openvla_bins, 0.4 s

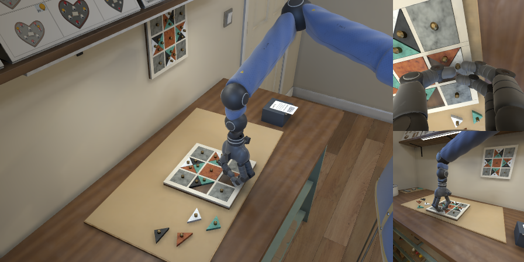R 147 183 1396, 5 82 57, 71 37 -60, 3, tips 0 -17 159, 15 14 161, -15 5 157. Base. Camera 1004, -1 -81 -58

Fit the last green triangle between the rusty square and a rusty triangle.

115 136 99 130 139 136 33 128 125 128 128 132 128 128 138 130 128 128 128
